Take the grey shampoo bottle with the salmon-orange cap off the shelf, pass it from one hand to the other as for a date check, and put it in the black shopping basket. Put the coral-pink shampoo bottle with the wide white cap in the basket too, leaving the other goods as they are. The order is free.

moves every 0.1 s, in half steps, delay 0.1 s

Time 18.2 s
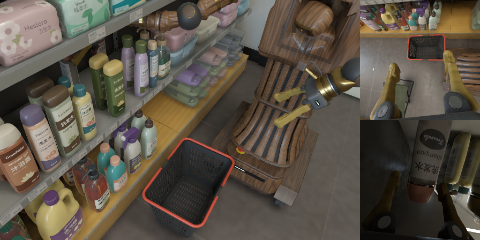C543 R411633456446541427580498440087e517601497 L579626399438577516524499597100e676539387

hold
hold
hold
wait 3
R506496501
hold
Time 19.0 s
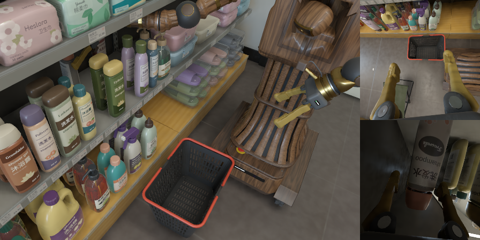C543 R411635456447543427580500441087e516601498 L579626399438577516524499597100e676539387

hold
R508496502
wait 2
R508496502500500500460
R506496501500500500460
R506496501500500500460
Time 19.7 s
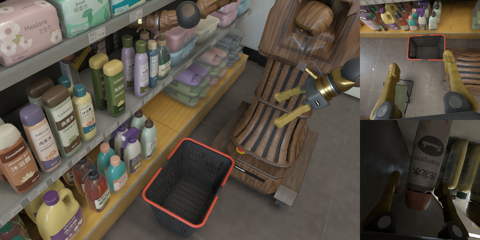C543 R411635455447543427580500441084e516601497 L579626399438577516524499597100e676539387

R505496503500502500460
R507496504500502500490
R507496504500500500490
R507496504500500500490
R507496504500500500490
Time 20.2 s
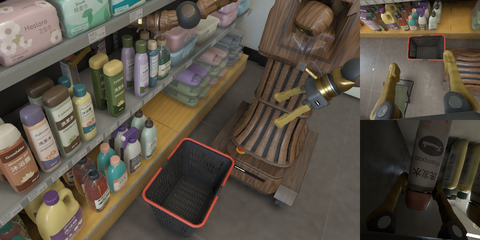C543 R411635455446543428580500440053e516601497 L579626399438577516524499597100e676539387

hold
R506496501
hold
hold
hold
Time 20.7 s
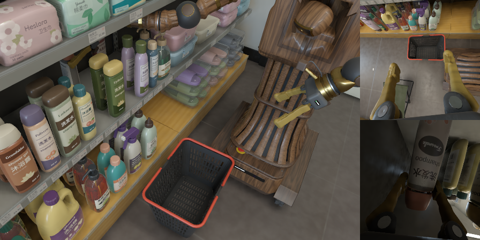C543 R411635455446544428580500440053e516601497 L579626399438577516524499597100e676539387

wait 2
R503480515495504504500
R502464524492508507500e505508498
R513450517486512508500
R531444494486514508500
R541450464486512508500
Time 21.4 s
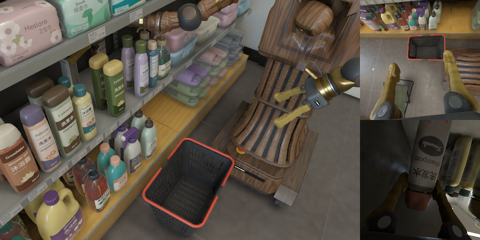C543 R410632457444541428579500438053e518603496 L579626399438577516524499597100e676539387

R543452444488510509500
R541460436490508510500
R542468434492506509500e545508449
R546476439497504510500
R552484444501500510500
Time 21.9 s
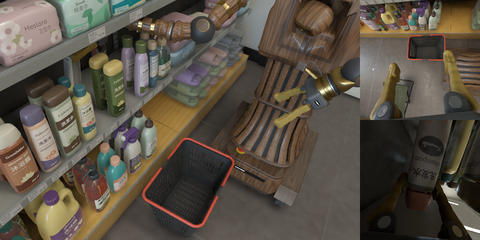C543 R417624449436532430574499432053e530607482 L579626399438577516524499597100e676539387

R554490450506498510500
R555494455507498508500
R554496462508496507500e540512474
R555496464506496506500e540512479
R554496466504496505500e536512481
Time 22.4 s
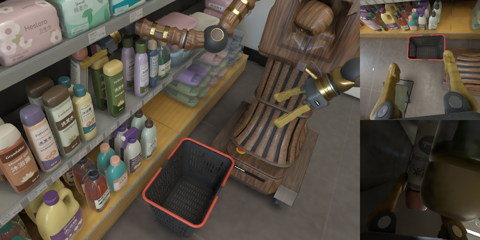C543 R428622437434530431573506432053e541610474 L579626399438577516524499597100e676539387

R554496466502496504500
R555498467501496503500
R558498466502494501500
R558500466502492501500
R556500465501492498500e533504486
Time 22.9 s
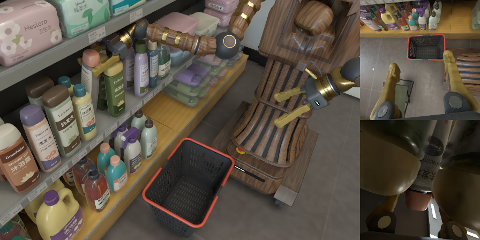C543 R439622430436530430575509435053e551613469 L579626399438577516524499597100e676539387

R556502465500492496500e529504489
R555500464498490495500
R554500462499488493500
R554500457498486492500
R553502452499484490500
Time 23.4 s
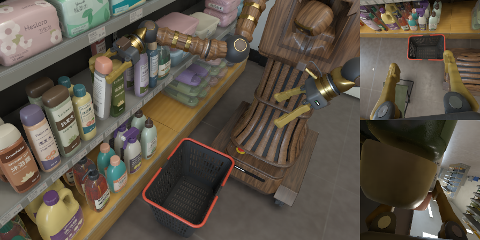C543 R450623422441532426580507440053e559613466 L579626399438577516524499597100e676539387

R551508446500482488500e504492493
R550518441502478488500e492494498
R546526434507474488500e481492501
R537532422510470490500e462484502
R525526415511470493500e445474503
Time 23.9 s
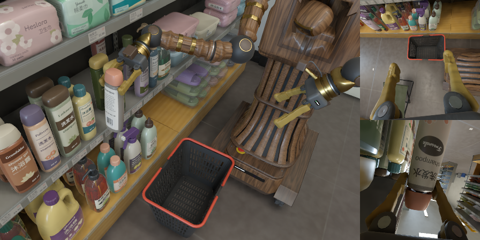C543 R459626412452537420586502449053e561612464 L579626399438577516524499597100e676539387

R516512419509474496500e443468502
R511498435505482498500e452470500
R508488458
hold
hold
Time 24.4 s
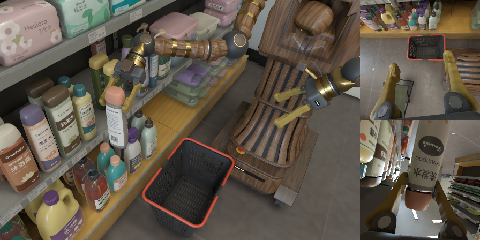C543 R463630396469543416594500465053e555608463 L579626399438577516524499597100e676539387

hold
hold
R502496504
hold
hold
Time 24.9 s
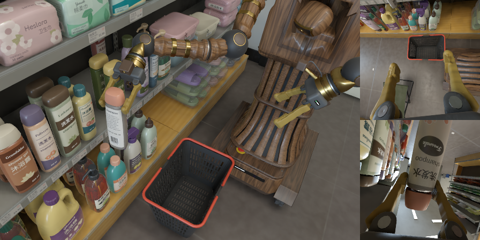C543 R463629394469543415594500466053e554607463 L579626399438577516524499597100e676539387

R503496506
hold
hold
hold
hold
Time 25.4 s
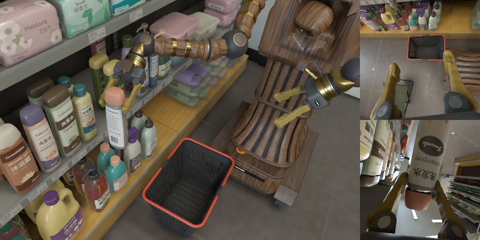C543 R463629395469543415594500466053e555607463 L579626399438577516524499597100e676539387

Re483484497
Re487464483
Re489442471
Re486432467
Re484424468
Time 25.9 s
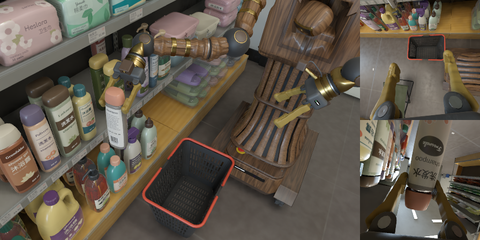C543 R463629395469543415594500466053e555603460 L579626399438577516524499597100e676539387

Re481422473
Re475422479
Re471424486
Re463426493
R503496502e459426500
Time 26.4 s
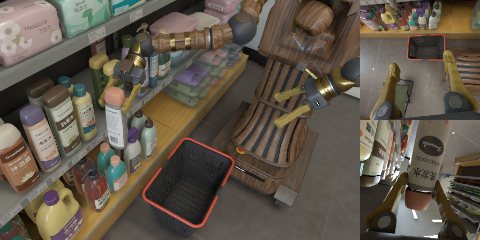C543 R463629395469543415594501466053e555587453 L579626399438577516524499597100e676539387

Re453430506
Re447432512
Re446436518
Re445438524
R505494503e441446531 Le499532490
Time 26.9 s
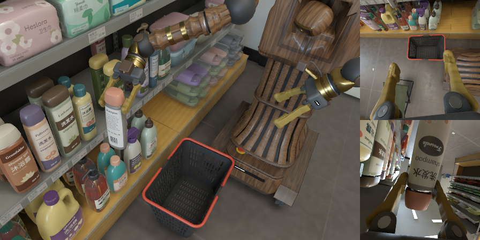C543 R463630395469543415594501466053e549571452 L579626399438577516524499597100e676539387

Re438450536
Re436460540
Re432466547
Re429474552
R506494501e432480556
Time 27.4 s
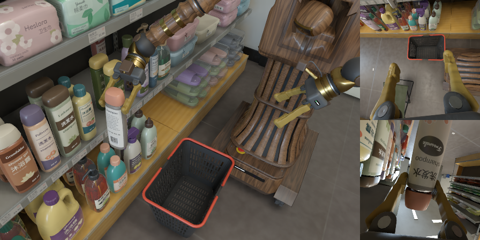C543 R463630395469543415594501465053e539556458 L579626399438577516524499597100e676539387

Re433490557
R508494502e431500560
R507494504e445510549
R505492503498498499500
hold
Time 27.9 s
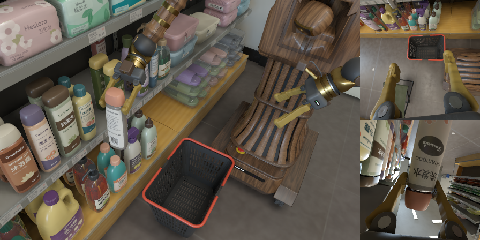C543 R463630395469543416594501465053e526549470 L579626399438577516524499597100e676539387

R505494503
hold
hold
R528502507500496500500 L487496511497498501468
R553510512501494498500 L472494516
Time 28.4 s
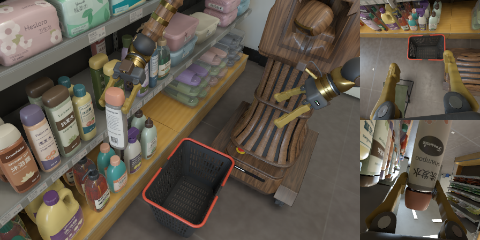C543 R463629395469543415594500466053e524548473 L579626399438577516524499597100e676539387

R586516519501490498500 L449490524498498499500
R609520527501488498500 L435488530498498499500
R625522532500486500500 L420486535498496499500
R632524538500486500500 L413484540
R637522538500484500500 L407482542498494499500
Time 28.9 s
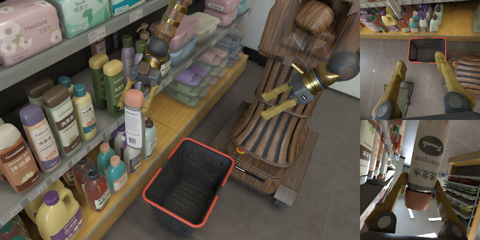C543 R479633398475544414596500472053e528543470 L569625402439578515523499597068e665537390

R638522541500484500500 L407482542498494499500
R639520542500486500500 L407482542498492499500
R638520544500486500500 L407482542499492502500
R637520543500486500500 L416484539497492501500
R629518541500486500500 L424484537497492501500
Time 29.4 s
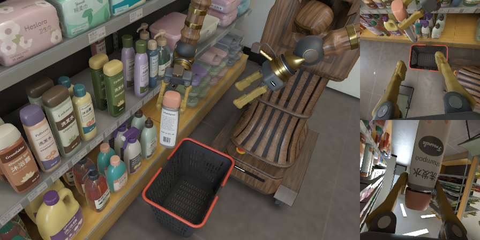C543 R506638406483544412598500481053e534539466 L549621409439579512519500598068e648536397

R608514536498488499500 L440486533
R584510529 L455490527
R554504519501494498500 L473492519
L489496512500498500500
R510498506500498500500 L499496506
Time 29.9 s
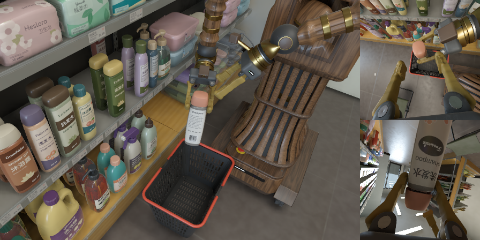C543 R526641413489544411599500488053e539541462 L537619415439579509516500599068e637538403

hold
hold
hold
hold
hold
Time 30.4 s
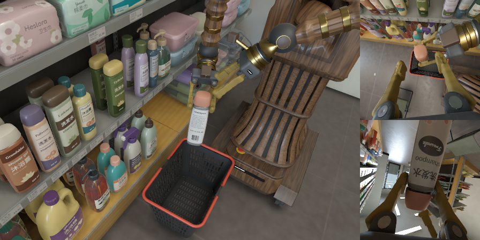C543 R527641413490544411599500488053e539541462 L536619415439579509515500599068e637538404

R502504501e506516494 L502504504e495532493
R503516502e506528494 L502518505e495546493
R503532502e504546493 L502534505e495564493
R502548504e500560496 L503550506e497580489
R501562503e498574495 L504562505e495590488
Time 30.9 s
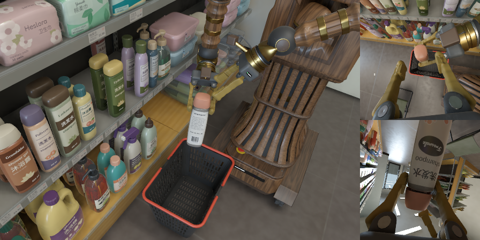C543 R527644413490544411599500488053e540543462 L536622415439579509515500599068e636540405

R501564503e498576496 L503564506e495594488
R501564503e498576496 L502564505e496594486
R502554504e499566497 L502556505e498590487
R503550502e499562497 L502552504e501588487
R502548501e501560498 L502550504e501586487
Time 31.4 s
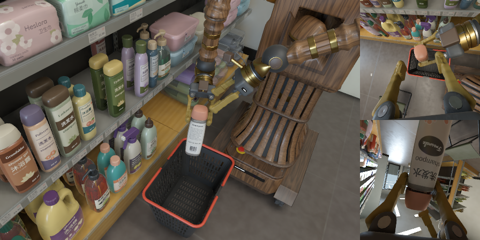C543 R527657413490544411599500488053e539556461 L536635415439579509515500599068e636552405

R502552501e499564497 L502552504e501586487
R501552503e499564497 L504552505e500584488
R502552504e499564497 L504554505e500586488
R501552503e499564497 L504554505e500586488
R502550501e499562497 L502552504e500586488
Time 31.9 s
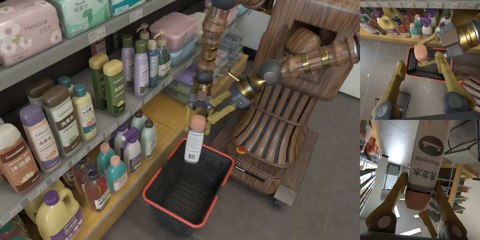C543 R527668413490544411599500488053e540567461 L536646415439579509515500599068e636563404

R502542501e500554500 L502542504e502580488
R503528502e502540501 L502528505e502568488
Le502552488
hold
R501498503 L502500504
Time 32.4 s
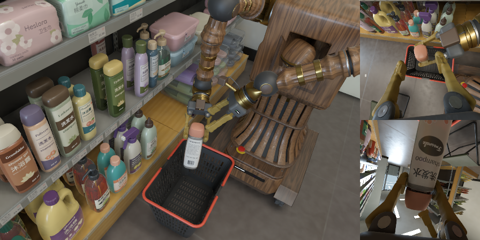C543 R527676413490544411599500488053e540575462 L536654415439579509515500599068e637572404

hold
hold
hold
L486510508499502502500
L471522511499504502500
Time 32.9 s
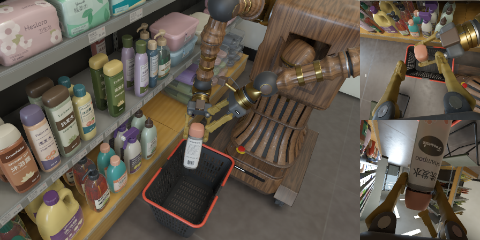C543 R527676413490544411599500488053e540576462 L536654415439579509515500599068e637573404

L457538515499508502500
L454548516501508503500
L460554514
L470556513501504503500
L479552509
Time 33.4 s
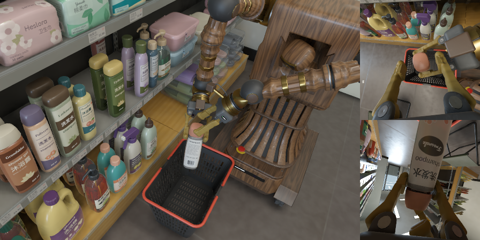C543 R527676413490544411599500488053e540576462 L528663417439578512519500598068e631584405

L486546508
L494530506
L499516506
hold
hold
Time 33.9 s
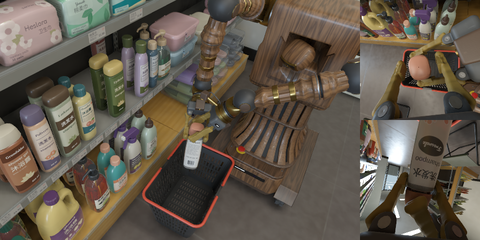C543 R527676413490544411599500488053e540576462 L525670417439578513520500598068e628593406

hold
hold
L504496505499500502460
L504496505499500502460
L502496504499500502460
L502496504500500500460
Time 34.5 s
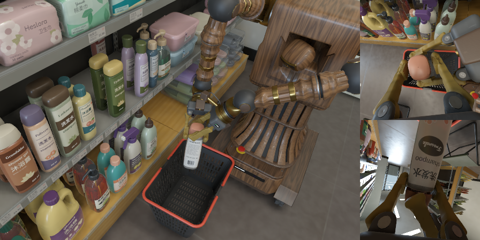C543 R527676413490544411599500488053e540576462 L525671417438578513520500598041e627593407

L503496506500500500466
hold
hold
hold
R502500501500500500530
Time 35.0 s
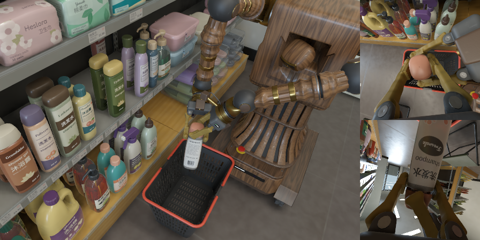C543 R527676413490544411599500488053e540576462 L525671417438578513520500598033e627593407

hold
R502500501
hold
hold
hold
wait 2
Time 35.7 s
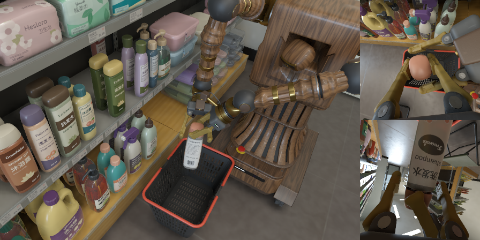C543 R527676413490544411599500488083e540576462 L525671417438578513520500598033e627593407

R502494513
R505484532
R507474552
R506466566
R503462575498498499500
R495458587499496497500
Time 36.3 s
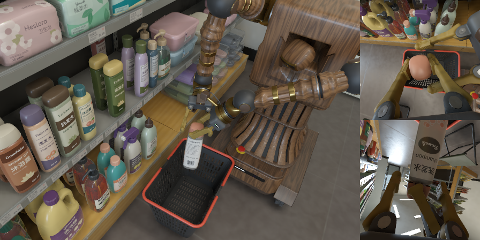C543 R528673419490544411599500488083e539573464 L525671417438578513520500598033e627593407

R486452598498494495500
R473444609497492494500
R459432596496492491500
R441418568498494492500e489438556
R428408521
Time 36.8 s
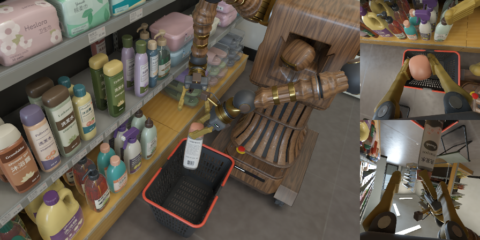C543 R524663438494543410600496492083e532565474 L525671417438578513520500598033e627593407

R422406476502502497500
R420408443503506499500
R421410425504508500500
R420412418504508500500
R421412416503510499500
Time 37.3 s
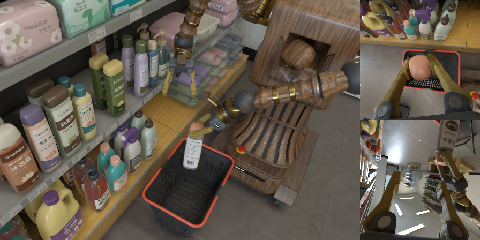C543 R509645434495544410599494492083e538549481 L525671417438578513520500598033e627593407

R418416414502512501500
R414422412498514503500
R407434413492516507500
R401448412485520510500
R393466414480524511500e466568455
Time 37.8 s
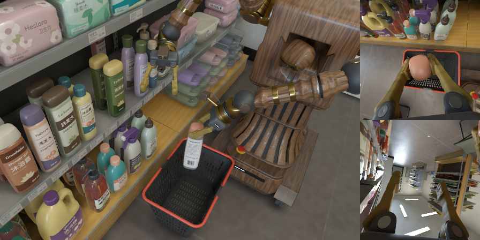C543 R491629417488545411599494484083e544544481 L525671417438578513520500598033e627593407

R389480416474526513500e457586450
R398492428473526515500
R414498444476522514500
R442502465482516511500
R469502482
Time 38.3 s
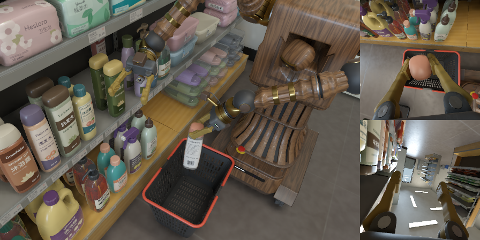C543 R470625400471529409595499469083e538555475 L525671417438578513520500598033e627593407

hold
hold
hold
hold
hold
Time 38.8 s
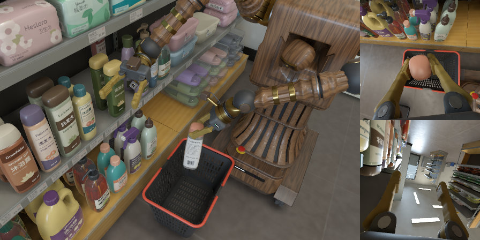C543 R466625397467524409594500466083e537559473 L525671417438578513520500598033e627593407

Le505542491
Re493524489 Le513562485
Le518580480
L503496502e522592482
Le520598489
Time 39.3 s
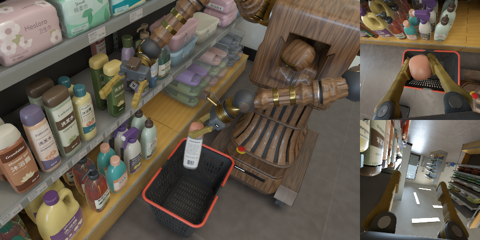C543 R466625397466524409594500465083e537559473 L525671418438578513520500598033e629598405

Le518600496
Le513600505
Le511596513
Le506594522
L502496501e503584527
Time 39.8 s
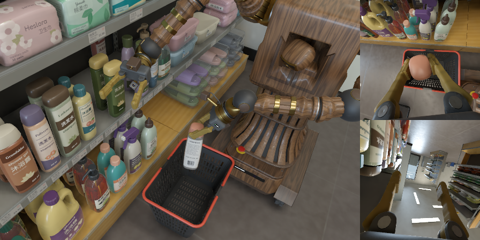C543 R466625397466524409594500465083e537559473 L525671417438578513520500598033e633615403

Le500562525
hold
hold
hold
hold
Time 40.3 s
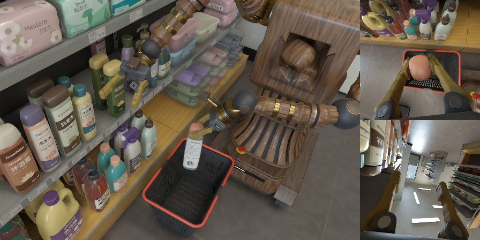C543 R466625397466524409594500465083e537559473 L525671417438578512520500598033e635626405

L516514504498496499500
L528538507499492497500
L544572511500488496500
L555594517500486496500
L561612523499482497500
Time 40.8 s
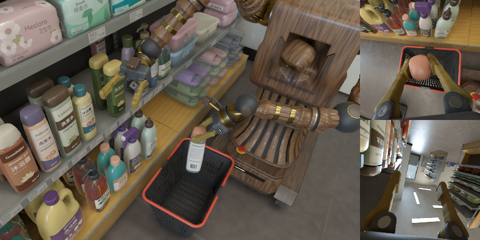C543 R466625397466524409594500465083e537559473 L529678418439578509515500599033e637628404

L560620527500480500500e541578516
L557624530500480500500e537582528
L551626531500482500500e531582538
L545628535500482500500e523578550
L539630536500480500500e515576559
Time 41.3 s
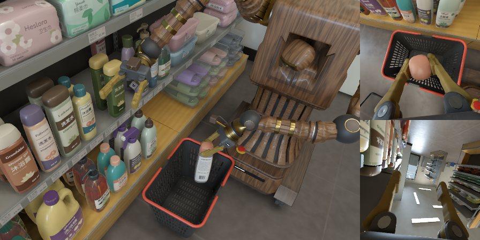C543 R466625397466524409594500465083e537559473 L539703423438579501502500600033e646643407

L531630538500480500500e506572570
L525628542500480500500e497568579
L520624541500482500500e488560585
L518616538500482500500
L516598532500484500500
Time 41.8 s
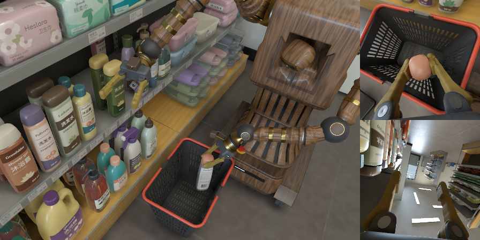C543 R466625397466524409594500465083e537559473 L544730430439579493489500599033e648658421

L517574526498488499500
L513544517
hold
hold
hold
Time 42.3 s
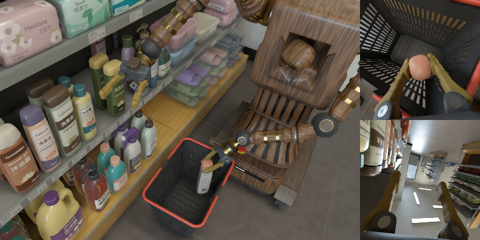C543 R466625397466524409594500465083e537559473 L546743434439579489482500598033e646664432

L503496502
hold
hold
hold
L504494500
L503492499
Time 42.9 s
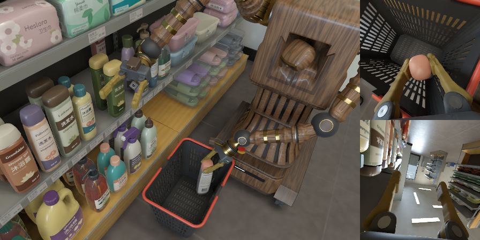C543 R466625397466524409594500465083e537559473 L546743434439579489482500598033e646664432

hold
hold
L503496502
hold
hold
